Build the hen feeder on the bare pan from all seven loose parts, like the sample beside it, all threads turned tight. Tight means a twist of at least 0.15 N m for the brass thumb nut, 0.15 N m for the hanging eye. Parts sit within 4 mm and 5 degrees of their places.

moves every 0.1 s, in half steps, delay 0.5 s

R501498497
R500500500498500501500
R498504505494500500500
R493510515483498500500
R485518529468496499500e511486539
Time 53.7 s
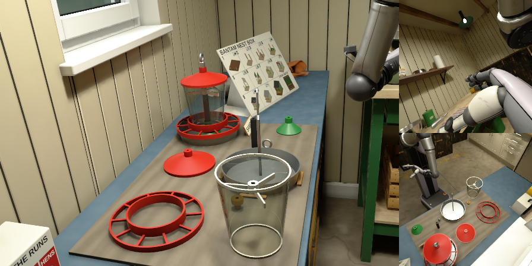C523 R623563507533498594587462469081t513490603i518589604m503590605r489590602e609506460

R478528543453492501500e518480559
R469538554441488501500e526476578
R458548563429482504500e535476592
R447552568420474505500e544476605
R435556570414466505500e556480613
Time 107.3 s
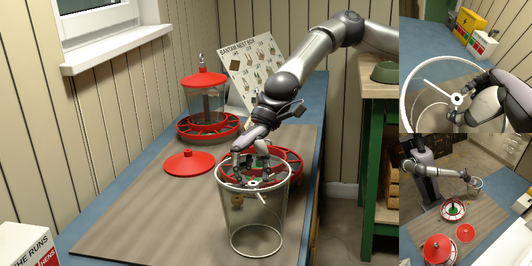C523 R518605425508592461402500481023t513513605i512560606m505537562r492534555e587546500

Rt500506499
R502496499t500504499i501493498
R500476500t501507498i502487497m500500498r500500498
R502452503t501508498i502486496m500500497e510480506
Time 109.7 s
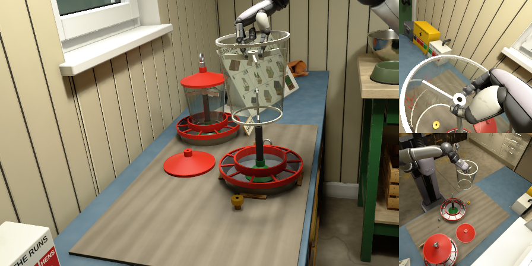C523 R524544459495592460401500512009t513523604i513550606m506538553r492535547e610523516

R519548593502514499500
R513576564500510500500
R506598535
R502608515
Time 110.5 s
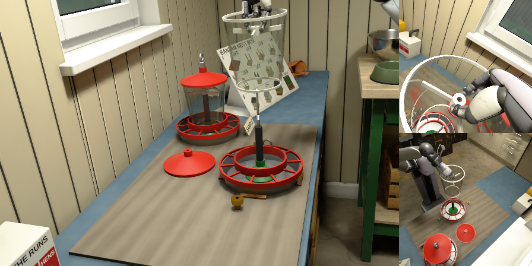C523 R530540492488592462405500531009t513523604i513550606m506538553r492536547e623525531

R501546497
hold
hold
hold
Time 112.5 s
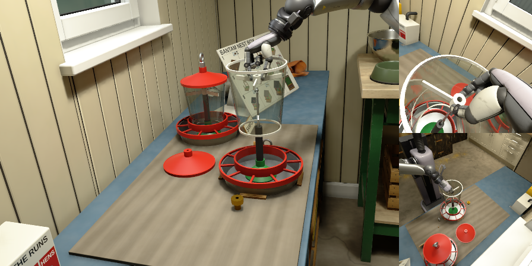C523 R530570494487592462405499532009t513523604i513550606m506538553r492536547e625532539

R501574497
R501570497
R501562497
R501554497
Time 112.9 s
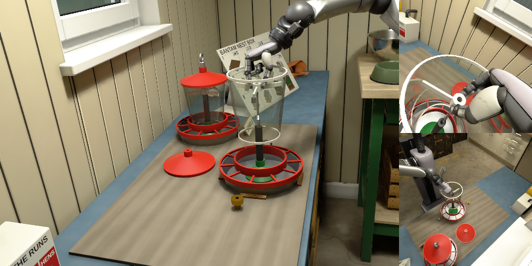C523 R530575494486592463405498532009t513523604i513550606m506538553r492536547e625533540

R501546497
R501540497
R501532497
R502528496
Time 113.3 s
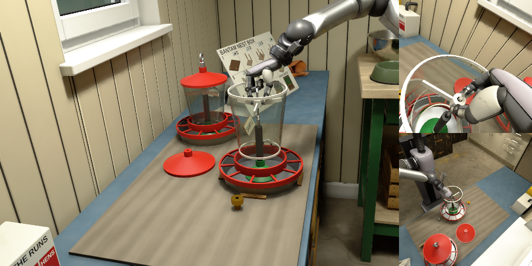C523 R529587494486592463405498532009t513523604i513550606m506538553r492536547e623535540

R501516497
hold
R501500497
hold
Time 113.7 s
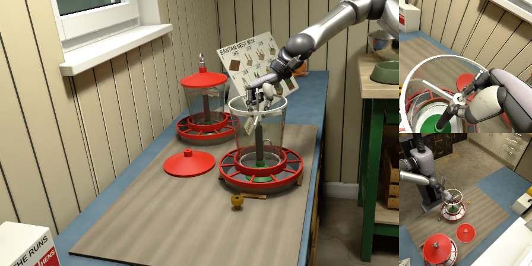C523 R529595494485592463405498532009t513523604i513550606m506538553r492536547e621537540

hold
R501498497t502511497i502489496
Rt500499500i500499500
Rt500498500i500501500
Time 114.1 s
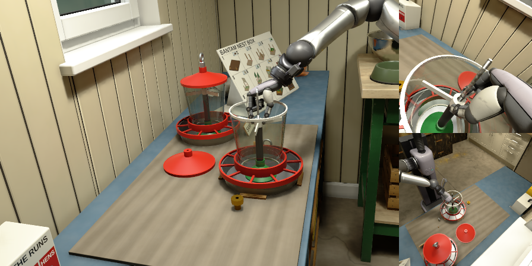C523 R529599494485592463405498532009t513523604i513550606m506538553r492536547e620538541

Rt500497500i500503500
Rt500497500i499504500
Rt500493500i499511500m500500502r500499502
Rt500486500i500518499m500499505r500499504
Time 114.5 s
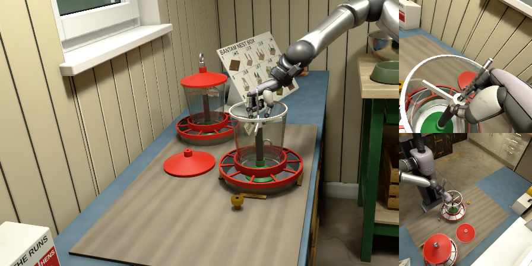C523 R529599494486592463405498532009t513522604i513550606m506538553r492536547e620538541

Rt500483500i500521499m500499504r500499504
Rt500489500m500499506r500499505
Ri500508500m500500505r500499505
hold
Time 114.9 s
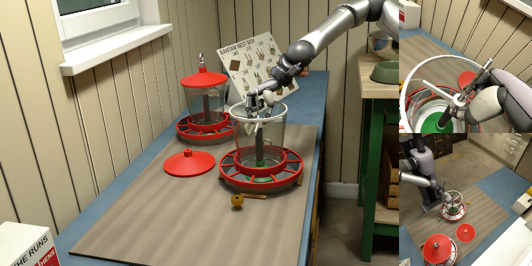C523 R529599494485592463405498532014t513519604i513553606m506538553r492536547e620538541

Rm500500503
R501498497
R502496499
R504484502
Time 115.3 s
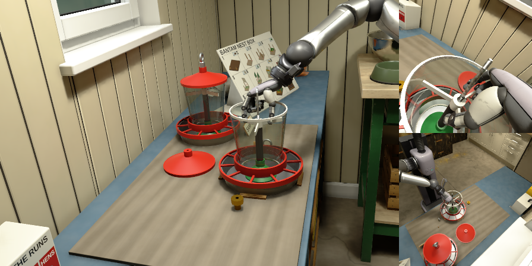C523 R529599494485592463405498532039t513504605i512573605m506537557r492534551e620538541

R506466510
R507440517
R508412518500502500500
R503390505502506499500
R494370481502510499500
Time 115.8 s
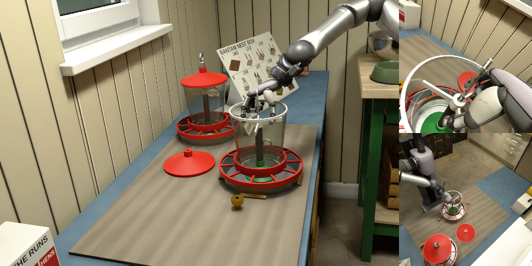C523 R529599494486592463405498532041t513503604i512576605m506537562r492533555e620538541

R477386444503512498500
R460432405502514496500
R449496382502514496500
R444556378502514496500
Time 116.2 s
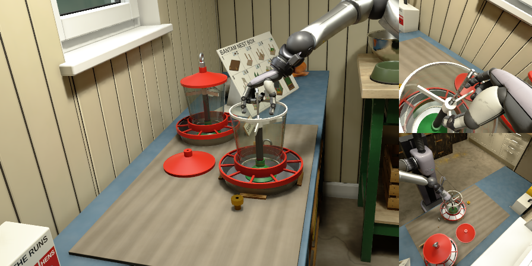C523 R530591497485592463405498532041t513503604i512576605m506537563r492533555e624536542

R449596386502514499500
R455622401502514499500
R464632417502514499500
R471640433502514499500
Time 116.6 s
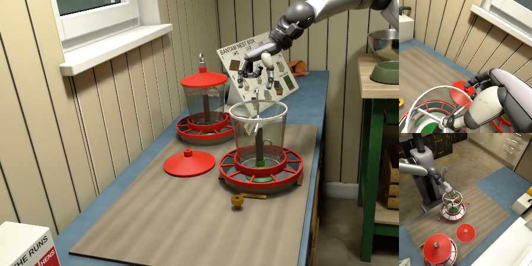C523 R528573491484592465407498538041t513503604i512576605m506537563r492533555e622529535

R478640450502514499500
R486640464502514499500
R491624475500512500500
R495602482500510500500
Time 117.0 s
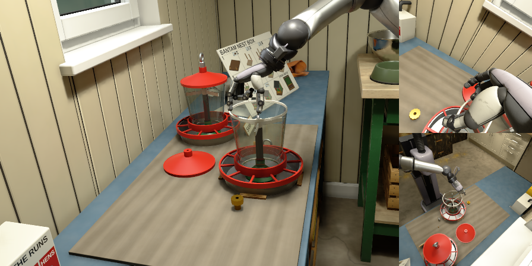C523 R519585472483593468411499545041t513503604i512576605m506537563r492533555e608527519

R496568489500506500500
R500536491
hold
R502502499
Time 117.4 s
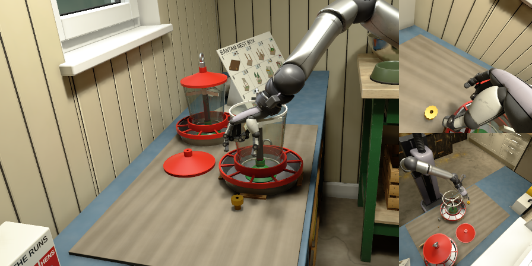C523 R514608463482594471415500552041t513503604i512576605m506537563r492533555e596534507

hold
hold
hold
hold
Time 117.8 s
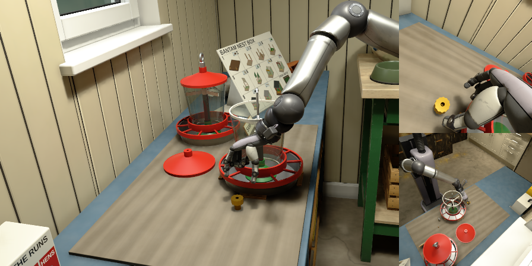C523 R513622460481594472417500556041t513503604i512576605m506537563r492533555e590540502

R501498502
hold
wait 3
R499510494t499505500i500495500
R497522490
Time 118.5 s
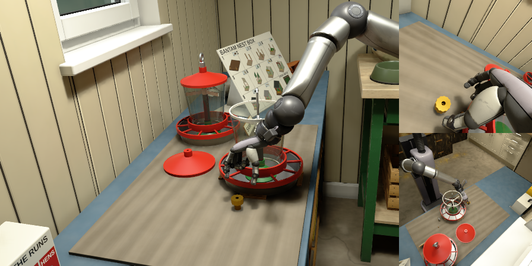C523 R514623461481594472417500556041t513503604i512576605m506537563r492533555e590541502

R495534487t500504500
R494538485t500503500i500495500
R494540485t500503500i500495500
R492540486t500503500i500495500
R493538488t500504500i500495500
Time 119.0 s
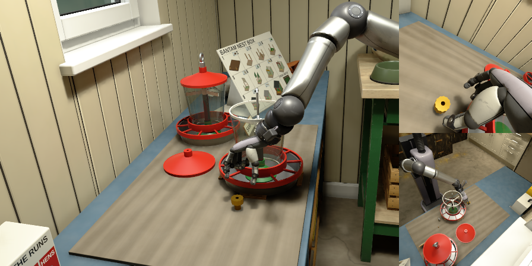C523 R513623461481594472417500556038t513505605i512574605m506537563r492533555e590541502

R493534488t500504500i500495500
R495524491t500504500i500495500
Rt500504500i500495500
R501504497t500504500i500495500
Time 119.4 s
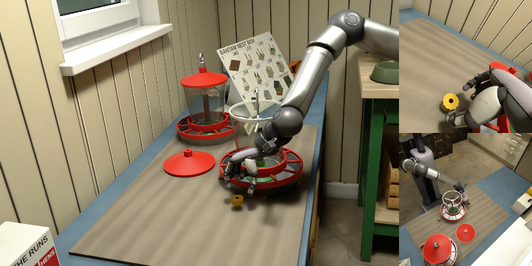C523 R512630458481594472417500556031t512509604i512568605m506537563r492533555e587545499

Rt500504500i500495500
Rt500504500i500495500
Rt500505500i500494500
Rt500505500i500500499
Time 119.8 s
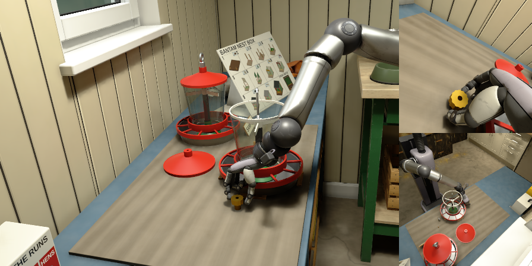C523 R511635457481594472417500556024t512513604i513562605m506537563r492533555e585550497

Rt500502499i500497499
R502488499t501510498i502489497m500500498r500501499
R502472499t501517495i503480494m500500497r500500497
R502458499t502521494i504478492
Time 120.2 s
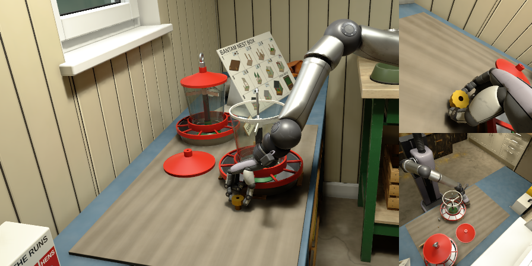C523 R511636457481594472417500556017t513517605i513557606m506537563r492533555e585550497

R502454499t502522494i503480493m500500497r500500498
R502462499m500500497r500500498
Rr500500498
Rm500500497r500500498
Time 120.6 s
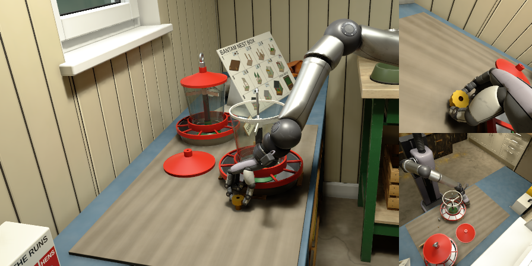C523 R511635457481594472417500556015t513519604i513556605m506537562r492534555e585550497

hold
Rm500500497r500500498
hold
R502496499
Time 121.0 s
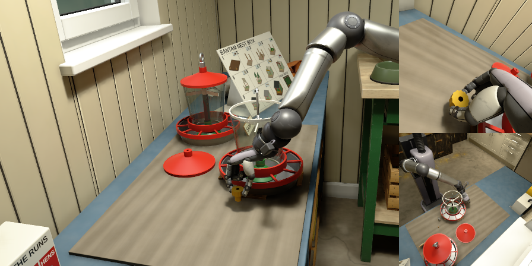C523 R511629457481594472417500556014t513519604i513555605m506537558r492534552e587546498

R502488499m500501498r500501498e500490496
R500474500e500474496
R502456499e500456496
R502440499e502444499
R502434499r500501499e503440501
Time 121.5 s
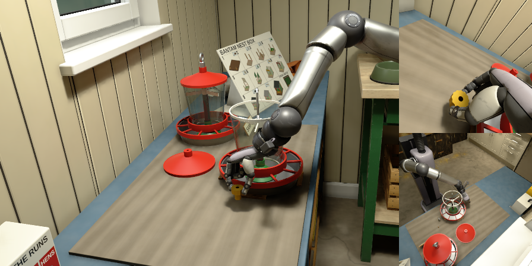C523 R511628457481594472417500556014t513520604i513555605m506537554r492534549e587545498

R502434499e503442501
R502442499e500446500
R502444499e500446500
R502444499e500446500
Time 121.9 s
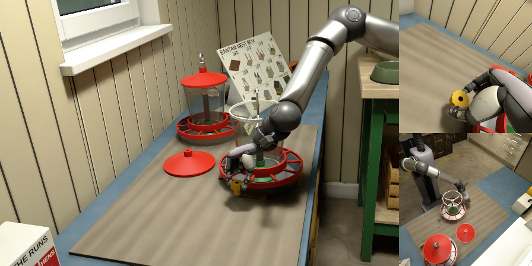C523 R511623457481594472417500556014t513520604i513555605m506538553r492535547e587542498

R502446499e500448500
R502446499e500450500
R502450499e499452498
R502458499e496458498
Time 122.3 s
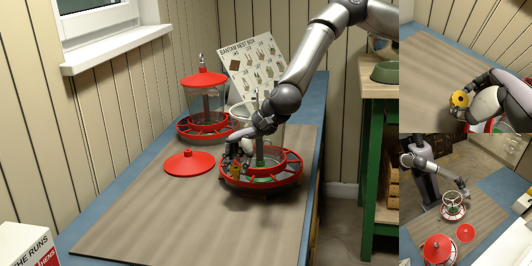C523 R511613457481594472417500556014t513520604i513555605m506538553r492536547e588532498

Re496470498
hold
hold
hold
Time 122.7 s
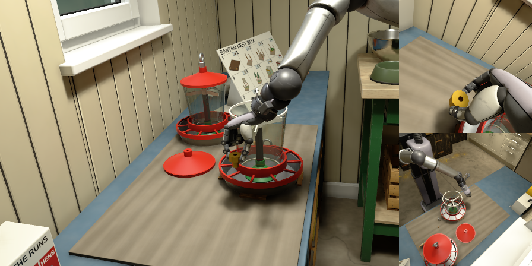C523 R511605457481594472417500556014t513520604i513555605m506538553r492536546e588524498

hold
B503500500
B515501500
B531502500
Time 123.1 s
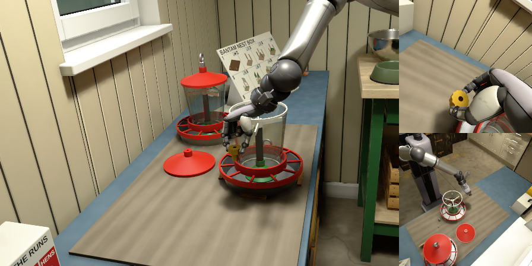C523 R511601457481594472417500556014t513520604i513555605m506538553r492536546e587518497

B543502501
B544502501
R494502501 B536501501
B519501500
hold
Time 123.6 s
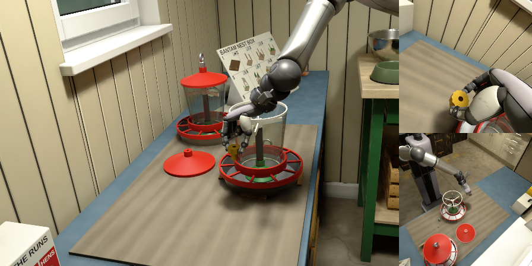C523 R510600457480594472417499556014t513520604i513555605m506538553r492536546e585518498

hold
hold
hold
hold
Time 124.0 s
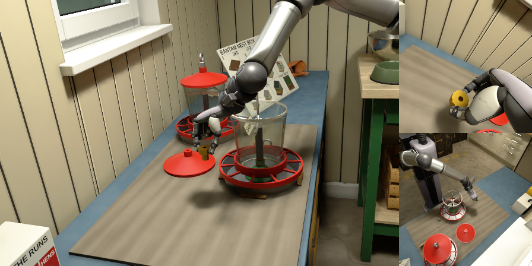C523 R491602462481594472417500556014t513520604i513555605m506538553r492536546e569518502

hold
hold
hold
hold
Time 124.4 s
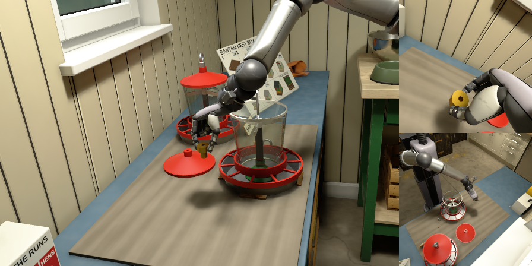C523 R493600461480594472417499556014t513520604i513555605m506538553r492536546e568518503

hold
R510482506500496500500
R521460513500492500500
R536430528500484500500
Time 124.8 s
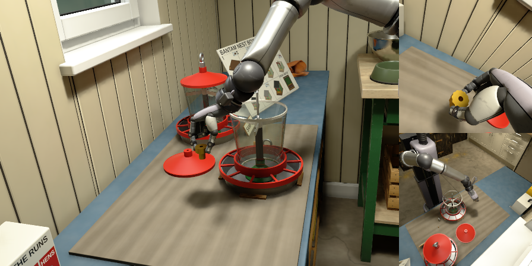C523 R492601462481594472417500556014t513520604i513555605m506538553r492536546e568518503

R547410538502478499500
R556394546502474499500t501521494r500501500
R565388550502472499500
R574390557502472499500
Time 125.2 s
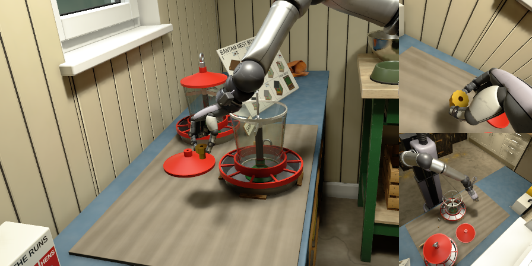C523 R492601462481594472417500555014t513520604i513555605m506538553r492536546e568518503

R582398564502470499500
R590412573501470497500
R596430576501470497500
R598456580501472497500
